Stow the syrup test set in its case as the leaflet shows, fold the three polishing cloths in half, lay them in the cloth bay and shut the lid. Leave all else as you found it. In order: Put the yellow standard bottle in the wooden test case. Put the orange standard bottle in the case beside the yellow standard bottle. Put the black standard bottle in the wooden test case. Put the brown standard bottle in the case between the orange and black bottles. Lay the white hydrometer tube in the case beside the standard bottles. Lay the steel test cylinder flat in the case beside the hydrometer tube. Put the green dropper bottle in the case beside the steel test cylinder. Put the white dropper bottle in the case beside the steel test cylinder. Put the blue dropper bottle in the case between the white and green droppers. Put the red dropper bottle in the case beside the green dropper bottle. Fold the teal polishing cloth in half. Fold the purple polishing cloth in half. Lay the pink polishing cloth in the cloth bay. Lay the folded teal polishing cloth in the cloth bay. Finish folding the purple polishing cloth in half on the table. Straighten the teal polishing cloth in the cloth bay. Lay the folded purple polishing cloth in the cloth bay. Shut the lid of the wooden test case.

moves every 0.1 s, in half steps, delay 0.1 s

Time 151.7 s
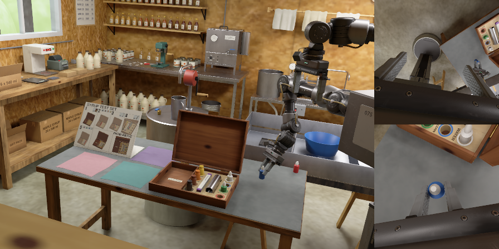C518 R609701670446582480465500594029e644591721 L609566552500600500462500593110e682510528

R430504486500536500500
R434504490500534500500
R434504490500534500500
R434504490500536500500
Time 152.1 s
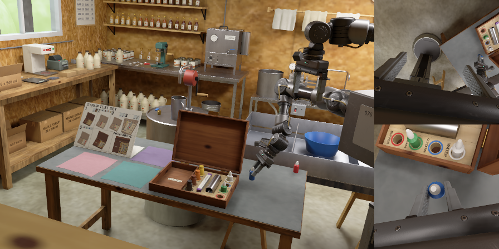C518 R595702668443582493489501599029e641596719 L609566552500600500462500593110e682510528

R434504488500536500500
R438504490502536500500
R440504490500534500500
R448502492500528500500e454534464
